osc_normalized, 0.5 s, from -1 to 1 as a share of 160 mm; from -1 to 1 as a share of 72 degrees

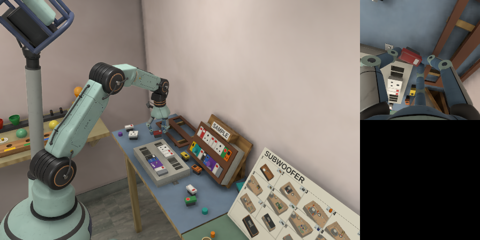R 469 310 868, 0 0 -100, 99 -10 0, 31, tips 0 -50 146, 9 6 146, -8 6 146. Base. Camera 60 -991 1735, 31 80 -51, 93 -38 -2

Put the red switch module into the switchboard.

[-0.108, -0.486, 0.057, -0.002, 0.002, 0.160, 0.78, 0.000, 0.000, 0.000, 0.000, 0.000, 0.000, 0.000, 0.000, 0.000, 0.000, 0.000, 0.000]
